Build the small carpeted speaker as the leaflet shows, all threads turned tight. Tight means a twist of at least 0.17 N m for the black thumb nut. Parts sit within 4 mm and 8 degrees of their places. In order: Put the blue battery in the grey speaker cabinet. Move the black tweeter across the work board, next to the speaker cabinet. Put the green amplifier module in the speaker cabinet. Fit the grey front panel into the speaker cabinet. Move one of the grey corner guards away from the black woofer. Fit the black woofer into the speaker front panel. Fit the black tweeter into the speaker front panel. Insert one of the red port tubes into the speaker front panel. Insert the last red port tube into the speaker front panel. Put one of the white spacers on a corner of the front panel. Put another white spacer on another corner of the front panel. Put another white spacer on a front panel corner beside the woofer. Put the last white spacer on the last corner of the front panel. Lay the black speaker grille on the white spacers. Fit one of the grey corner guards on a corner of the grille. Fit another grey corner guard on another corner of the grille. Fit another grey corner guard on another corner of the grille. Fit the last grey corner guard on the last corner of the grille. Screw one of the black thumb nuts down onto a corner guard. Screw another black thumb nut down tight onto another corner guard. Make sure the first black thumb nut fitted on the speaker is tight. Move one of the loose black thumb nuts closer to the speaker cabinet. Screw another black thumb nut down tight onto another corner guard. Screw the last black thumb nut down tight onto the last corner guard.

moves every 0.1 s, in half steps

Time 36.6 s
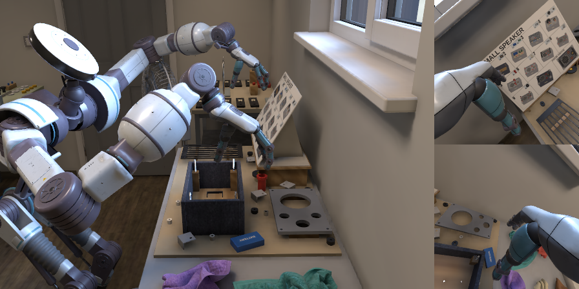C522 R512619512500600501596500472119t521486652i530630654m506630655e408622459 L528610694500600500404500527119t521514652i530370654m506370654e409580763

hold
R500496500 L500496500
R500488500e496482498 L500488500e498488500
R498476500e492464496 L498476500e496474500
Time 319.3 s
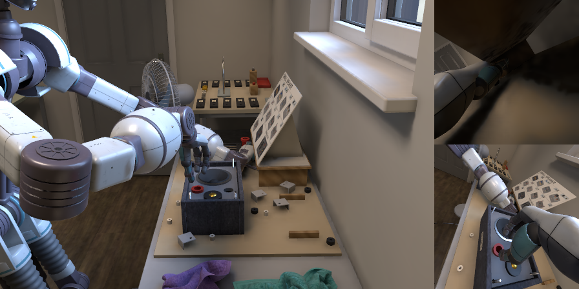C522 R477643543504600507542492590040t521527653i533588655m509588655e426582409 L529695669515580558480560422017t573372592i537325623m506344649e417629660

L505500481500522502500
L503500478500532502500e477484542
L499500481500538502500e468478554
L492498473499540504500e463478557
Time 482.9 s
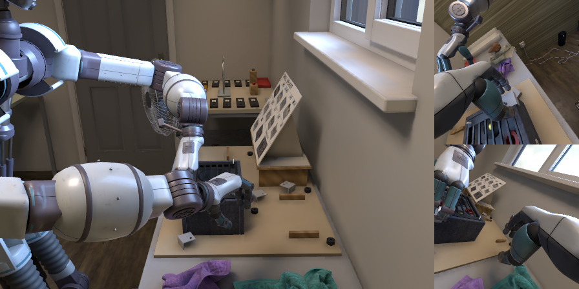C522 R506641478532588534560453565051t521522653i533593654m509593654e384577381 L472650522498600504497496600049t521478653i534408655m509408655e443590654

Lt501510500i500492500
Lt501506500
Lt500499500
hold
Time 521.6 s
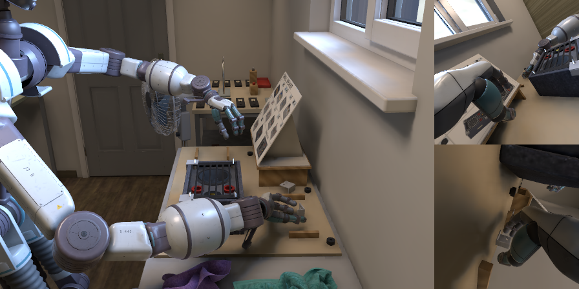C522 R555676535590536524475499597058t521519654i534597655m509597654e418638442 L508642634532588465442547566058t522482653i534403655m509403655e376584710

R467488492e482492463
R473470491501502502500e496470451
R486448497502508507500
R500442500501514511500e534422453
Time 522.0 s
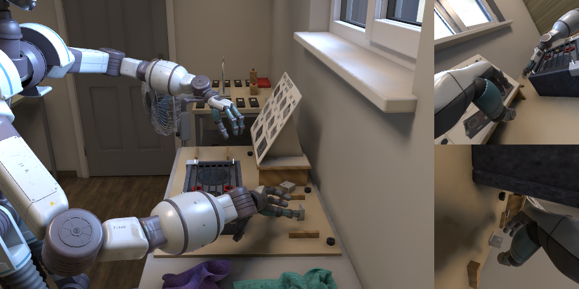C522 R551668533590538520480497598058t521519654i534597655m509597654e418631432 L508642634532588465442547566058t522482653i534403655m509403655e376584710

R501458504502516515500e532432469
R500474506504516516500e520462486
R501474504504516516500e509488498
R501472504504518516500e500508508
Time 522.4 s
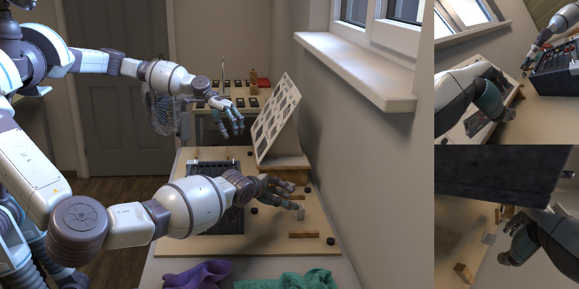C522 R551662534587548510492493599058t521519654i534597655m509597654e422622428 L508642634532588465442547566058t522482653i534403655m509403655e376584710

R501472502504520516500
R504464507507528522500
R508450510512542534500
R512440511517554541500
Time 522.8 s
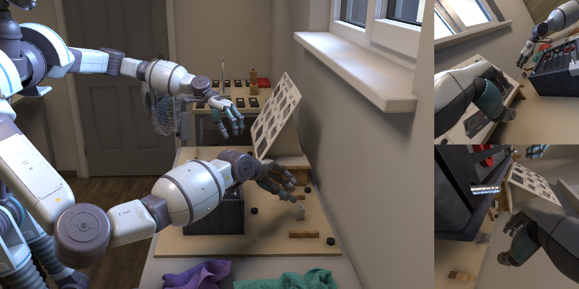C522 R551654534576564495518487598058t521519654i534597655m509597654e422630436 L508642634532588465442547566058t522482653i534403655m509403655e376584710

R514440510518556542500
R517448513519556540500
R521456515521554538500
R524480518522552536500
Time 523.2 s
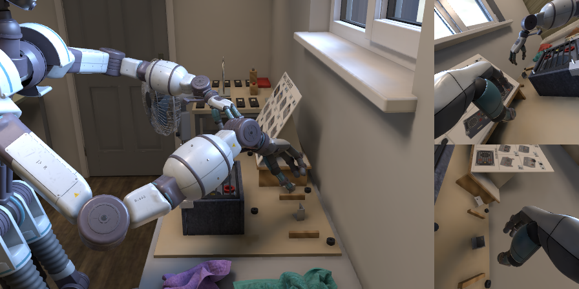C522 R554645536549585482557484580058t521519654i534597655m509597654e428633454 L508642634532588465442547566058t522482653i534403655m509403655e376584710

R526510519524552537500
R521538515526552537500
R518546511526554535500
R514554503529552532500
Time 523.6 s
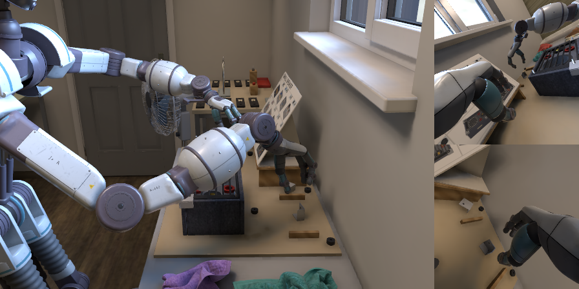C522 R557653539518598486586491550058t521519654i534597655m509597654e434633471 L508642634532588465442547566058t522482653i534403655m509403655e376584710

R510560500530550530500
R506562500523540522500
R504550501513524514500e497508520
R502536500507512506500e497504505
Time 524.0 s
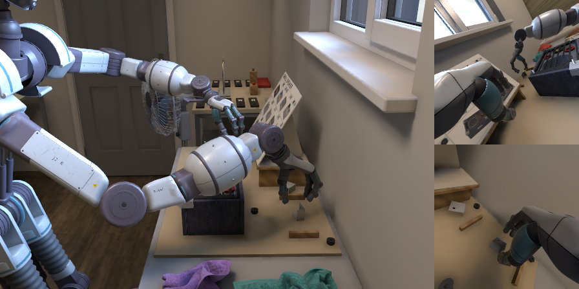C522 R558665539501600499597500526058t521519654i534597655m509597654e434635479 L508642634532588465442547566058t522482653i534403655m509403655e376584710

R500518500
R500506502
R500504500500500500500
R500502500
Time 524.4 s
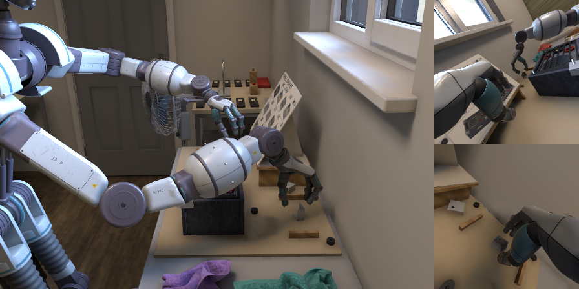C522 R558667539501600500597499525058t521519654i534597655m509597654e433636480 L508642634532588465442547566058t522482653i534403655m509403655e376584710

hold
hold
R500514500500504500500
R500532502500508502500
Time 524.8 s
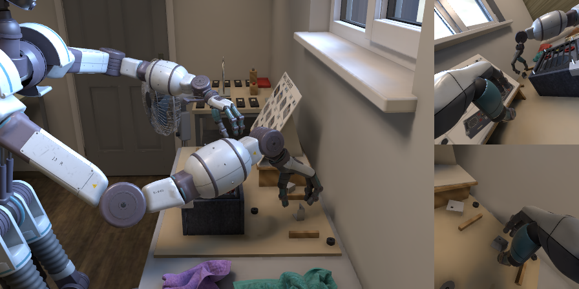C522 R558668539501600500597499523058t521519654i534597655m509597654e433636480 L508642634532588465442547566058t522482653i534403655m509403655e376584710

R499540504500508502500
R501532504
R496518499
R486508497
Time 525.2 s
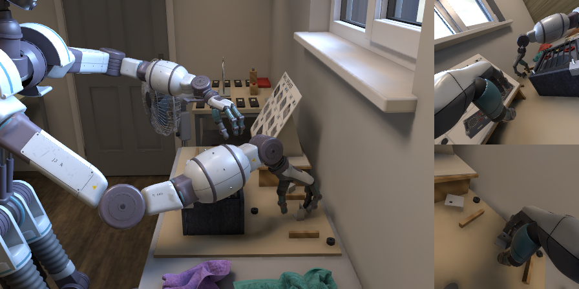C522 R557674539500600500598500520058t521519654i534597655m509597654e432638481 L508642634532588465442547566058t522482653i534403655m509403655e376584710

R481496495
R478488497
R476484496
R475486494
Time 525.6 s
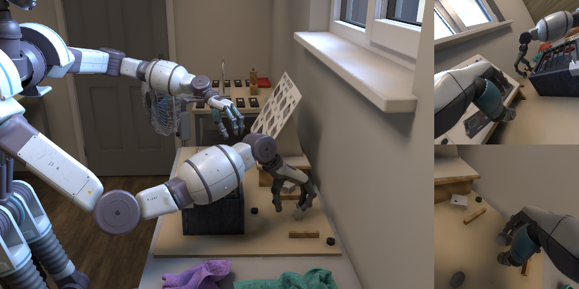C522 R552672539500600500598500520058t521519654i534597655m509597654e429641479 L508642634532588465442547566058t522482653i534403655m509403655e376584710

R475490494e490506473
R473494493e496498460
R472496495e493500461
R471502493e486508472
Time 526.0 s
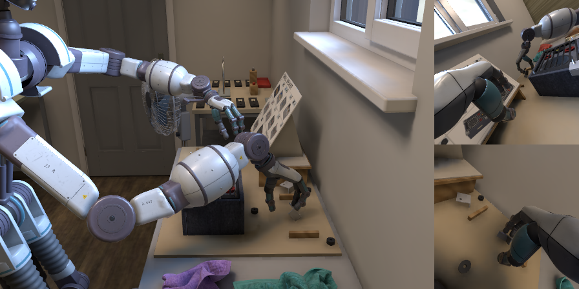C522 R547670537500600500598500520058t521519654i534597655m509597654e427641472 L508642634532588465442547566058t522482653i534403655m509403655e376584710

R470506495
R474506496
R480508497
R483512496
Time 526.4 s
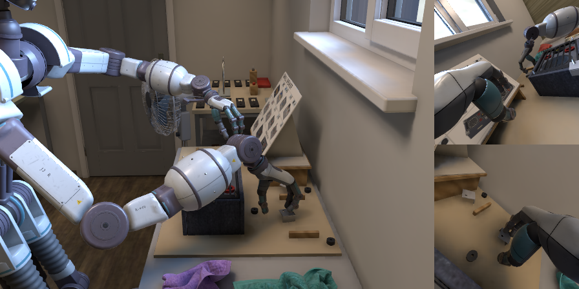C522 R541672536500600500598500520058t521519654i534597655m509597654e423644469 L508642634532588465442547566058t522482653i534403655m509403655e376584710

R499508498
R518502502
R533496508
R539494510
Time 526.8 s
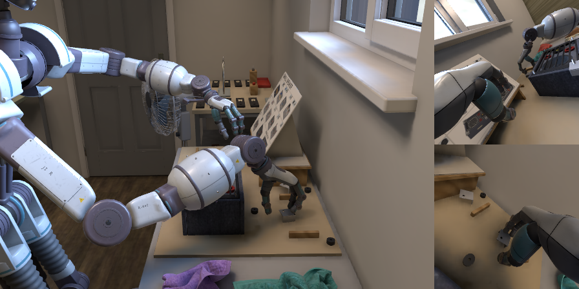C522 R545672537500600500598500520058t521519654i534597655m509597654e425643470 L508642634532588465442547566058t522482653i534403655m509403655e376584710

R537478509
R533458508
R521454507
R509466506
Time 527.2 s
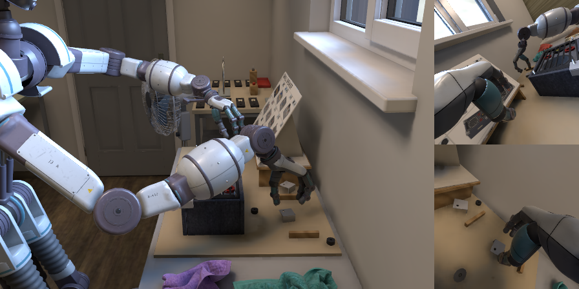C522 R551665539500600500598500520058t521519654i534597655m509597654e431638474 L508642634532588465442547566058t522482653i534403655m509403655e376584710

R501482502
hold
hold
hold
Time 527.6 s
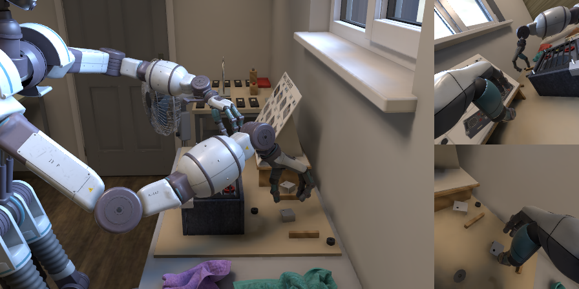C522 R551663539500600500598500520058t521519654i534597655m509597654e432637474 L508642634532588465442547566058t522482653i534403655m509403655e376584710

R498518501500502500500
R495536505
R493548504
R498546501
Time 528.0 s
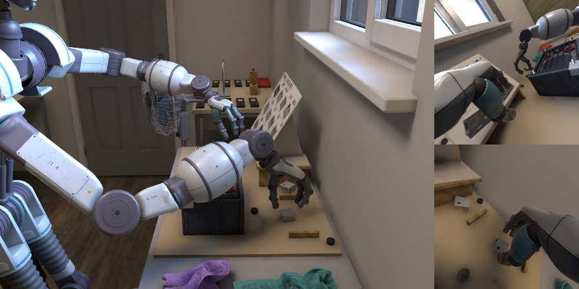C522 R550670540500600500598500520058t521519654i534597655m509597654e430639475 L508642634532588465442547566058t522482653i534403655m509403655e376584710

R500542498
R500534498
R500518500
hold
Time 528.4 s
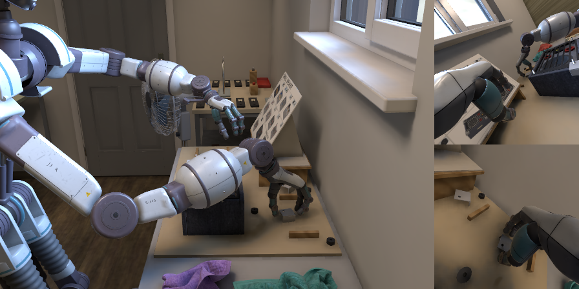C522 R550676539500600500598500520058t521519654i534597655m509597654e428641475 L508642634532588465442547566058t522482653i534403655m509403655e376584710

hold
hold
R500500498500502500500t500504500i500498500m500498500
R500500498t500507500i500494500m500495500
hold
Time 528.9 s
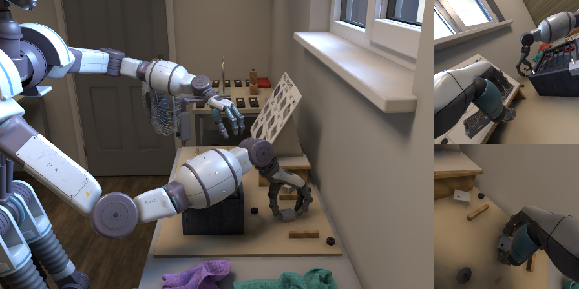C522 R551676539500600500598500519053t521522654i534595655m509595654e428641476 L508642634532588465442547566058t522482653i534403655m509403655e376584710

Rt500505500i500494500m500495500
Rt500505500i500494500m500495500
Ri500494500m500495500
Rt500505500i500494500m500495500
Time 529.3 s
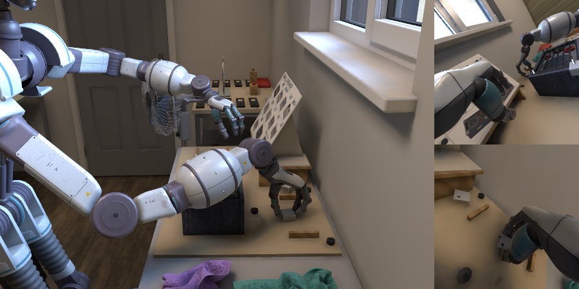C522 R550676539500600500598500519041t521527654i534588655m509589654e428641476 L508642634532588465442547566058t522482653i534403655m509403655e376584710

Rt500500499i500499500m500495500
Rt500507498i499496499m500498499
Rt501515497i499493498m500496498
R500496500t502522495i499490497m500494497
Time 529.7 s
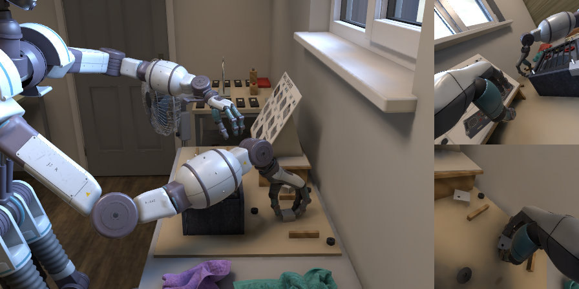C522 R550676539500600500598500519038t521528653i534586655m509587654e428641476 L508642634532588465442547566058t522482653i534403655m509403655e376584710

R498468500t502520496m500493498
R491436496500502498500m500492498e508486483
R467414485499506496500t501513497i499492499m500493499
R440410475500508494500t502514496
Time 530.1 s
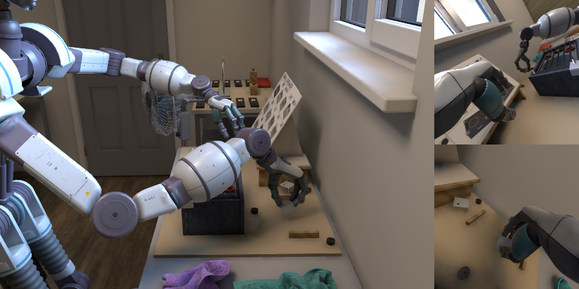C522 R548665538502600500599498517027t521536652i534582654m509584653e428640472 L508642634532588465442547566058t522482653i534403655m509403655e376584710

R418416465498512493500t502515496i499492499m499493498
R409422461496514493500t503517496m499492498
R403430459496516493500
R399438458496516493500t503518495i499492498
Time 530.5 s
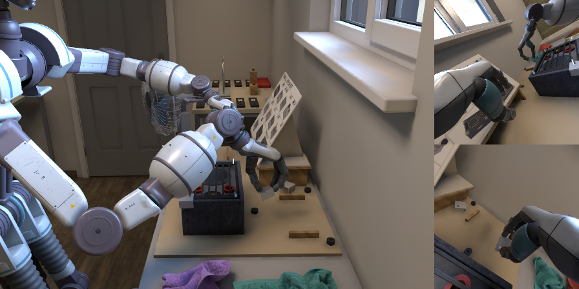C522 R530648530509600497599492507026t521535653i534580654m509582654e420645461 L508642634532588465442547566058t522482653i534403655m509403655e376584710

R401452459495512495500e463516452
R408466463495510497500e464512454
R434496473496508499500
R463520485
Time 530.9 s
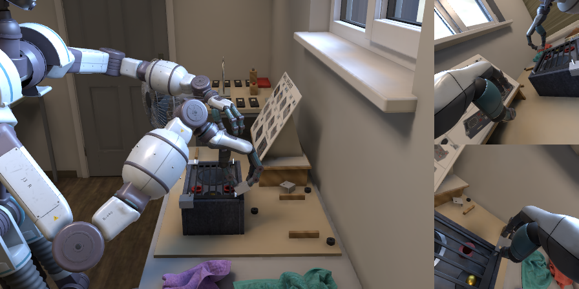C522 R511641522513599494599487500026t521535653i534580654m509582654e411649452 L508642634532588465442547566058t522482653i534403655m509403655e376584710

R485526494
R496514499
hold
hold
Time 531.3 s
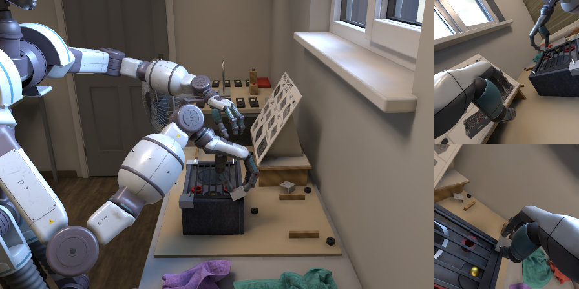C522 R510644521512599494599488499026t521535653i534580654m509582654e409650451 L508642634532588465442547566058t522482653i534403655m509403655e376584710

R498500500
hold
hold
R504502499503500505500
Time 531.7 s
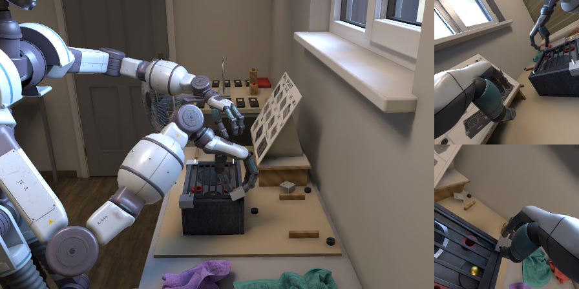C522 R509644521512599494599488499026t521535653i534580654m509582654e409650451 L508642634532588465442547566058t522482653i534403655m509403655e376584710

R507502498508502510500
R509502496513502516500
R512504495516502518500
R510506492517502521500
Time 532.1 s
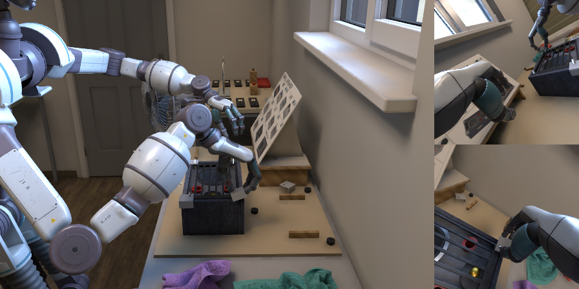C522 R511645521502600502600498498026t521535653i534580654m509582654e411650454 L508642634532588465442547566058t522482653i534403655m509403655e376584710

R508506494517502521500t504518495
R505506495517502521500
R505506495514502518500
R503504497508502510500
